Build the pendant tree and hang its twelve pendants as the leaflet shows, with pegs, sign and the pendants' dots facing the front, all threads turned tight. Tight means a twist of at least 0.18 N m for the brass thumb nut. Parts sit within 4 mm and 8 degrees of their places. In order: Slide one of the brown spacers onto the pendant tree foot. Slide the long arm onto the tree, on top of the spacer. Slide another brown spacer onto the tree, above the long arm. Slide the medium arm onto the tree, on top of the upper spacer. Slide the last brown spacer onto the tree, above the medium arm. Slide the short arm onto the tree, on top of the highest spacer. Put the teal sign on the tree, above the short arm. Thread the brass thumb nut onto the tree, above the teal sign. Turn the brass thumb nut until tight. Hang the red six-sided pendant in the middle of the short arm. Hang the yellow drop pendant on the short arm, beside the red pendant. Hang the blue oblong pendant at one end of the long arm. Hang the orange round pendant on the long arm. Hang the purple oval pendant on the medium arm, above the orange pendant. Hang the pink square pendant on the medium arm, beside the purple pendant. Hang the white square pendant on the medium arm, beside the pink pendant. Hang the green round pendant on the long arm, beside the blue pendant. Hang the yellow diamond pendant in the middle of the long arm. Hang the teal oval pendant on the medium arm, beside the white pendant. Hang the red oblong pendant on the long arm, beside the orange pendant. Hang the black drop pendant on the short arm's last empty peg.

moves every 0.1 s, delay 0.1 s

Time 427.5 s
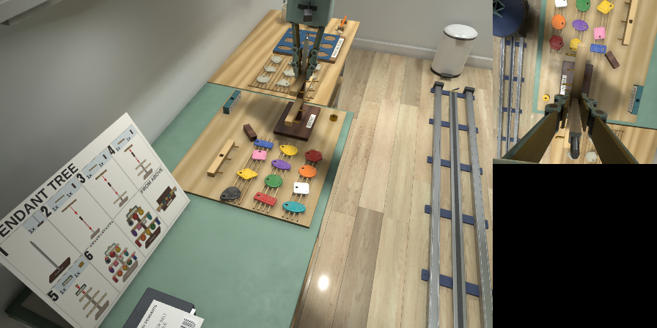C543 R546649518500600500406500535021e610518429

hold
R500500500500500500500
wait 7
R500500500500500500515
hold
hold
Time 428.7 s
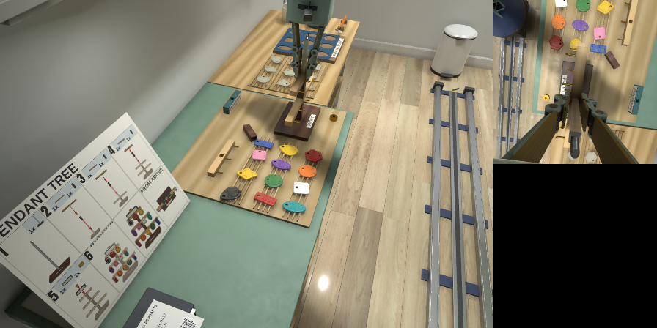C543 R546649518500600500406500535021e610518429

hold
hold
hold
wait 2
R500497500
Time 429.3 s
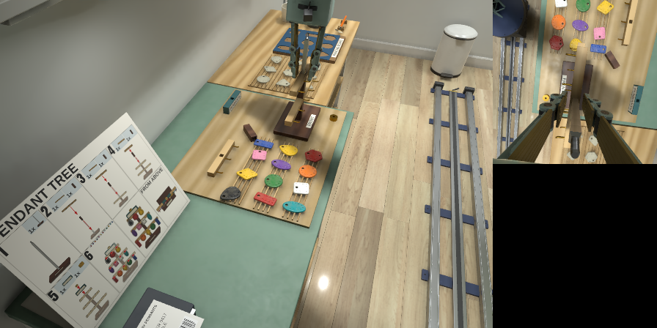C543 R546649518500600500406500535036e610518429

R501493501
R503485507
R505479515
R504479524500497499500
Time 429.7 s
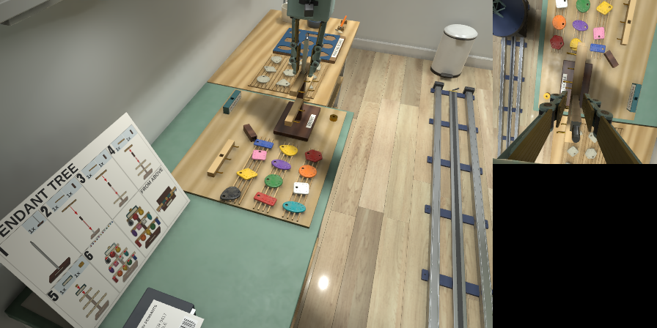C543 R547643520500600500406500535036e611517430

R500484531501494499506
R487493531502490498500
R473501524504486498500
R458510511506483498500
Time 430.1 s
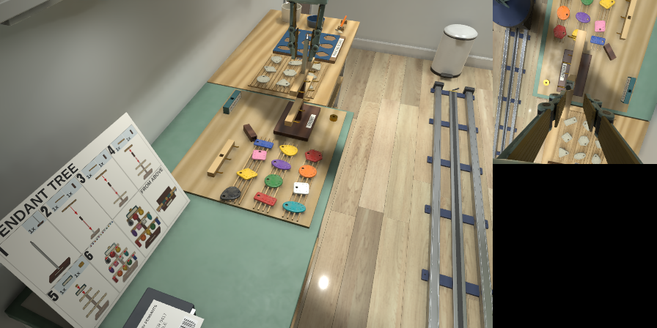C543 R543639532502600502403501523042e607527436

R452516498507483499500
R454522483507484500500
R460526473508485501500
R467529464508486502500
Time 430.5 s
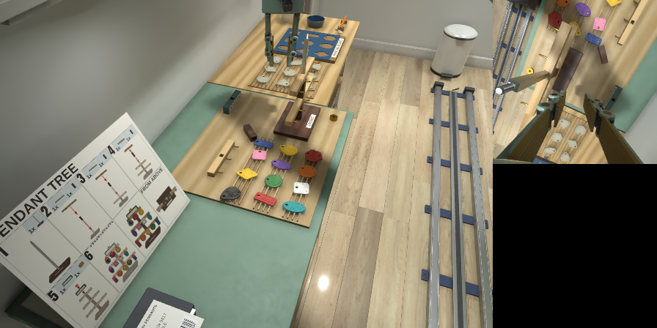C543 R525647527502599510400502500042e596531431

R473530458508487502500
R478532456507488503500
R481533455507489503500
R483535457507489503500
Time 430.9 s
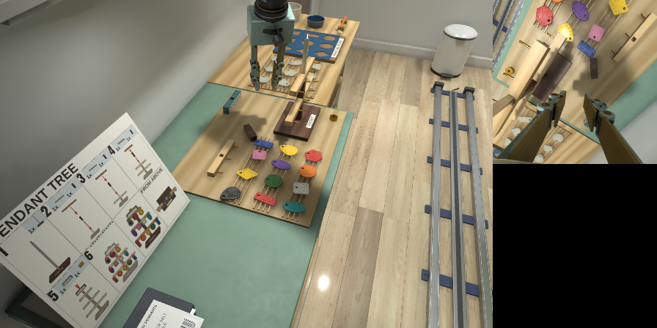C543 R515660510497598521401500483042e592522418

R483536458507489502500
R485536466508489502500
R487535474508490503500
R491528484506492503500
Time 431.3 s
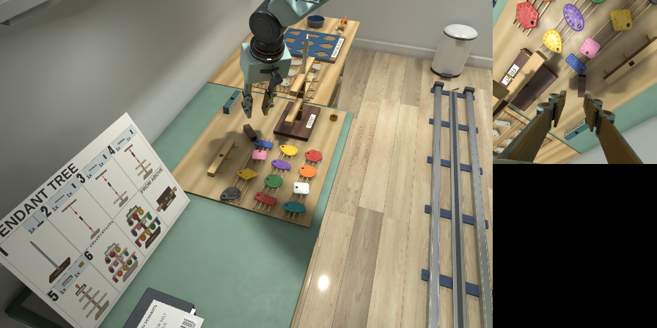C543 R509675496490594531405500468042e586520410

R495518491504494502500
R497508497502496501500
hold
hold
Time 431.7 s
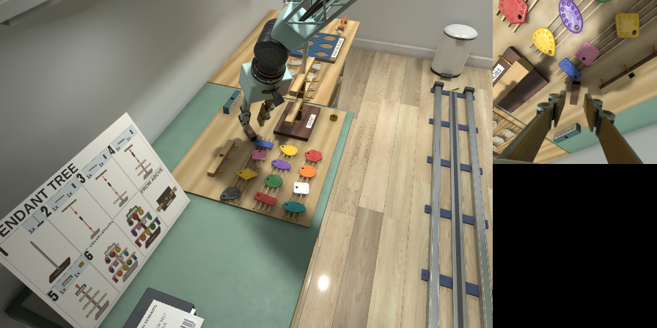C543 R507679494486593535407500462042e585520409

hold
R499505502
R499511504
R498519508
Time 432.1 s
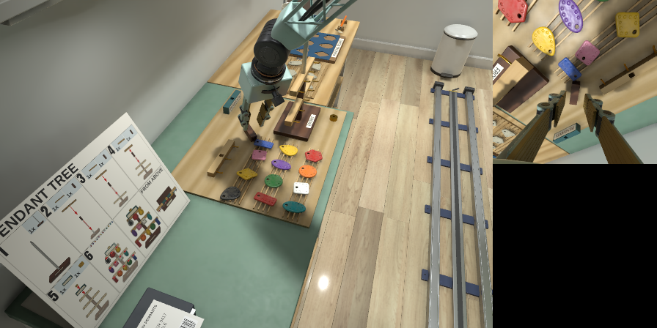C543 R507681494486593534407500462042e584522410

R497523510
R496523510
R497520508
R499512505
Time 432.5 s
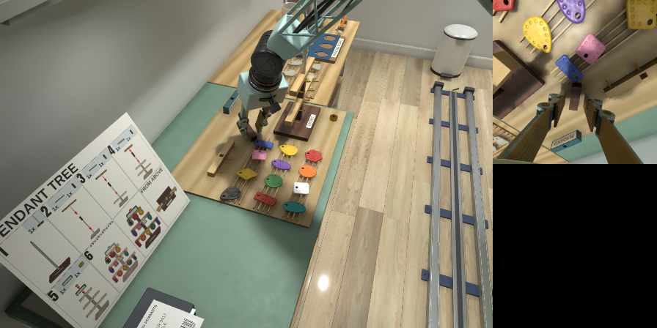C543 R505690498486593534407500462042e581529414

R500506502
R499502501
hold
hold
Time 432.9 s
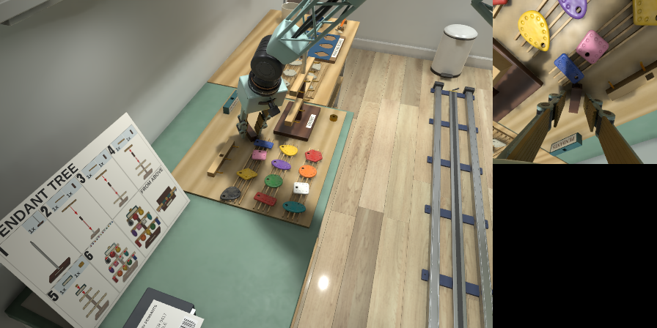C543 R505692499486593534407500462042e581530415

hold
R500500500500500500472
hold
hold
hold
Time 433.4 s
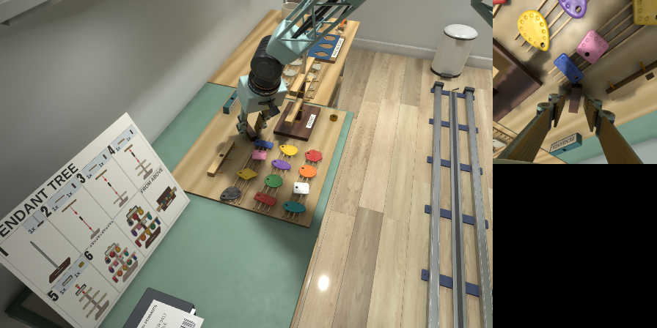C543 R505692499486593534407500462032e581530415

hold
hold
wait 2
R500496500500500500490
R500491500
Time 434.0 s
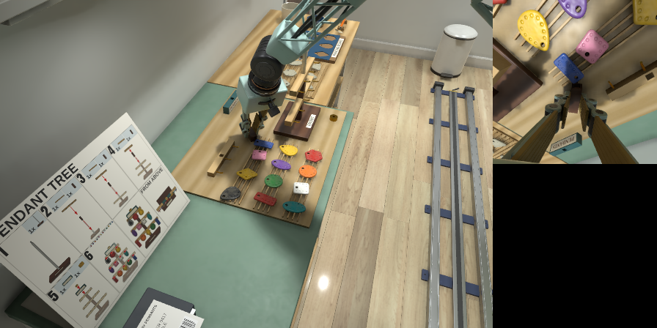C543 R505692499486593534407500462021e581530415

R501483500500499498500
R501477500501497495500
R502474500502494491500
R503474501503491488500
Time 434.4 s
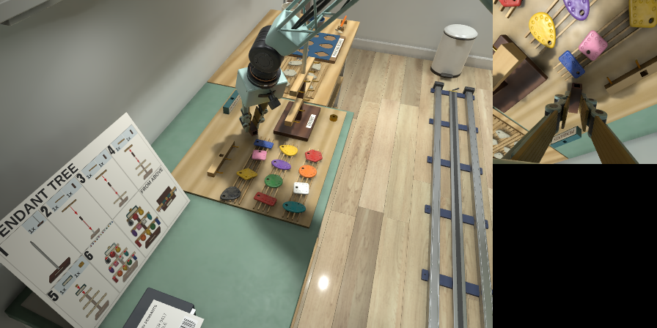C543 R506683499489593535409506458021e582526412

R504474502504488486500
R505473502504487485500
R508471502504487484500
R509469504503488484500
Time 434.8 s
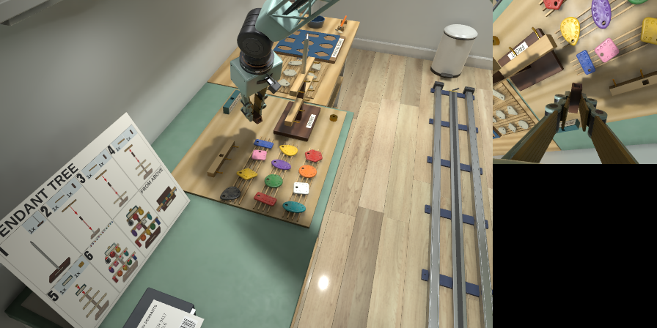C543 R508672500501592539421525443021e581523408

R510466504503487483500
R510465504502487484500
R511464504502487484500
R511463505502487484500
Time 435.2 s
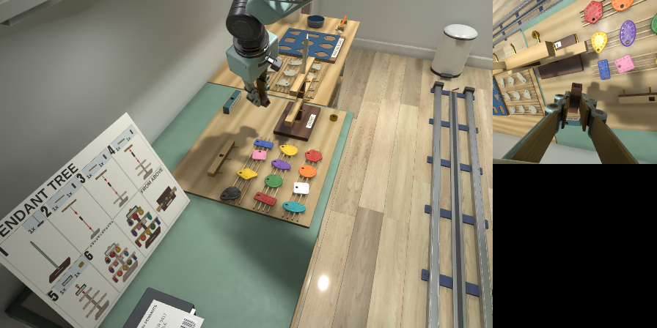C543 R512657501513590542441541431021e581520404

R512463505502486484500
R512463505502486484500
R513462504501486484500
R512464504501487484500
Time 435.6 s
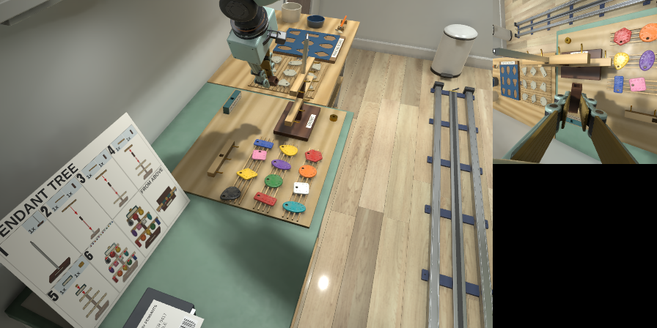C543 R517642503522585547466552422021e583515401

R513464505501487484500
R512465505501486484500
R513466505500486484500
R513467505500486485500
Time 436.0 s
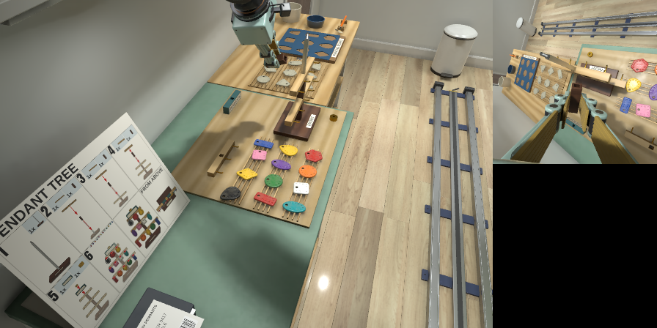C543 R523627505529580552495556417021e585511397

R513469505500487485500
R513470505500487485500
R513472505501486484500
R514475505501486484500
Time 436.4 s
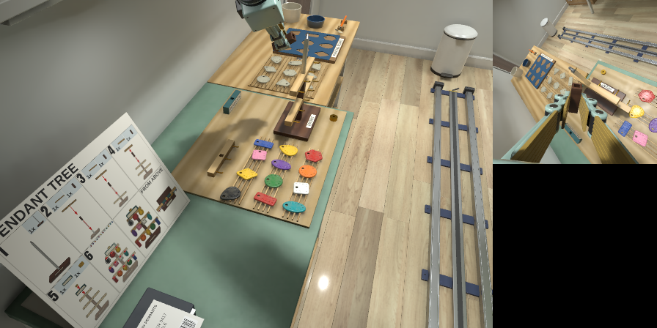C543 R528615507534574558523554419021e588507394

R513476505501487484500
R513478505500487484500
R513481505500487484500
R513483504501487485500
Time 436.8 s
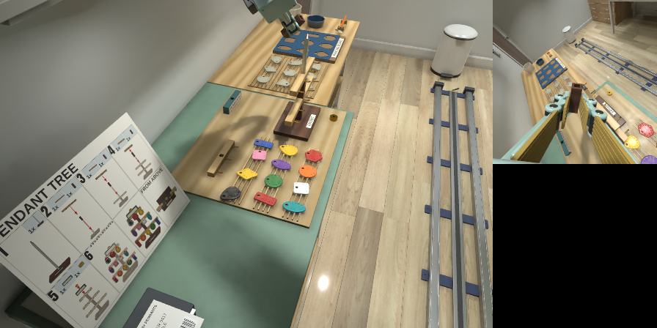C543 R534606509537566565550545426021e590503391

R512485504501487485500
R512488504501487484500
R512491505501488484500
R511493504501488484500
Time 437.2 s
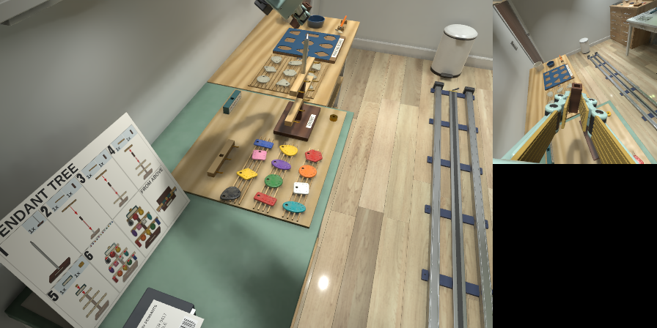C543 R539601511537557573571533438021e593499389

R510495503501488484500
R510498503502488484500
R508501503502488484500
R507503503503489484500
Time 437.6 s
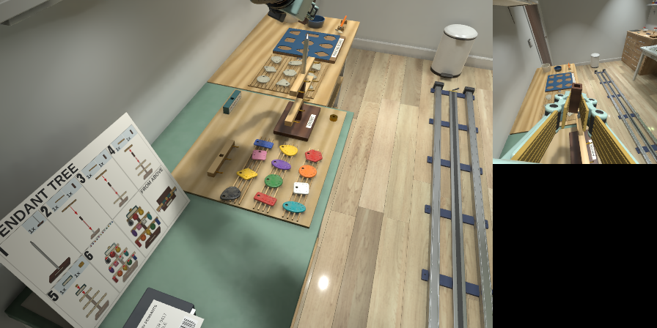C543 R543599513535547581587516453021e595497387

R505505501503491485500
R503507501503492488500
R501507500501495492500
R501506500500497495500
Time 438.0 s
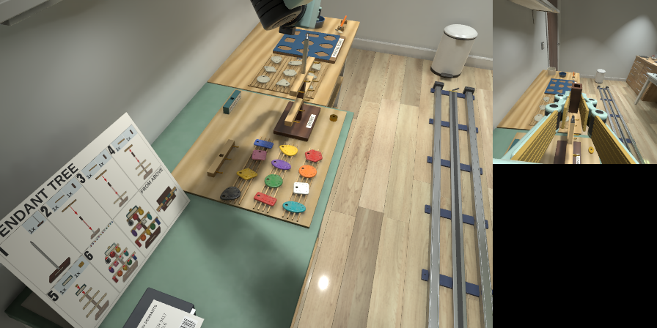C543 R544602513533538587593501464021e594498387

R501504500
R500502501500500500500
hold
R500500500
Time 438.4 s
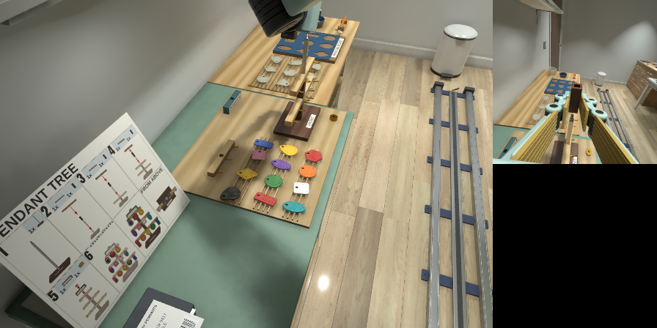C543 R544603513533538587594500465021e593498387

hold
R500502500
R500504500
R501508500
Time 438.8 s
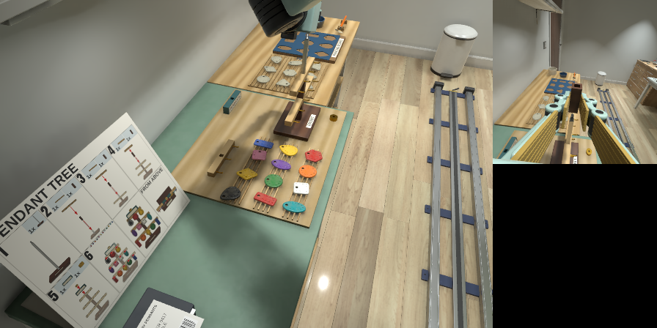C543 R544604513533538587594500465021e593498387

R501510500
R500513500
R500513500
R500513500
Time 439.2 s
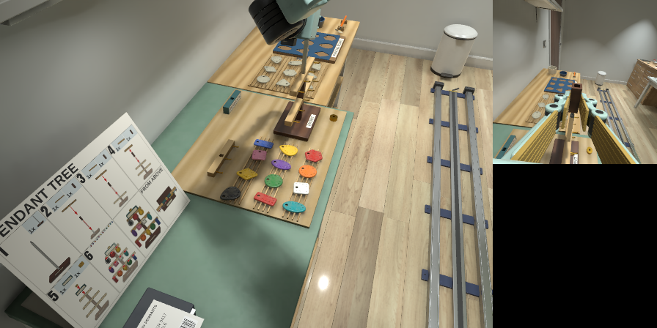C543 R544608513533538587594500465021e591500389

R500513500
R500512500
R500511500
R500516500
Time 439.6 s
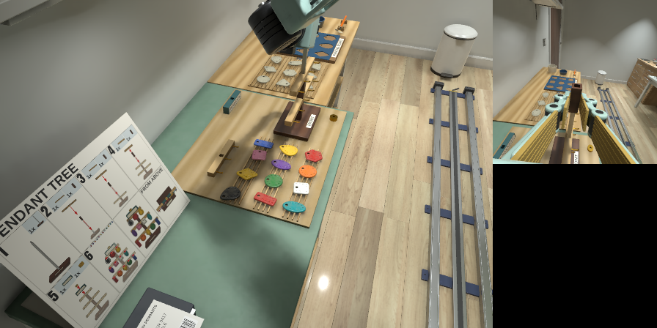C543 R544613513533537587594500465021e589503390

R500526500
R500537500
R500543499
R500544500
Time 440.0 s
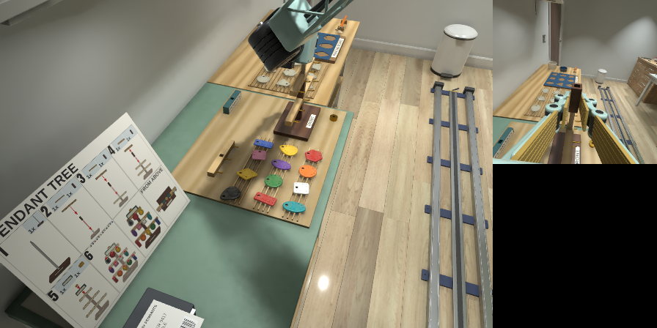C543 R544627513533537587594500465021e584510394

R500539499
R500529500
R500519500
R500511499
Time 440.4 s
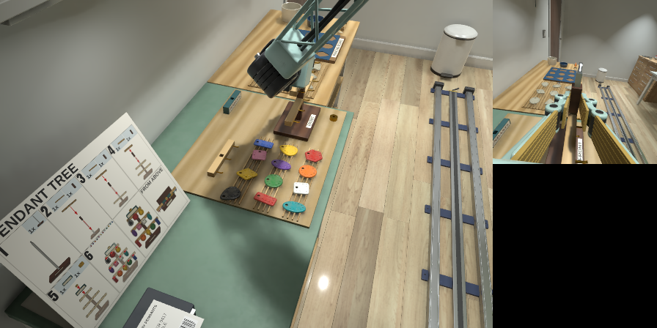C543 R544639513533537587593500464021e579517397

R500506500
hold
hold
R500500500500500500500
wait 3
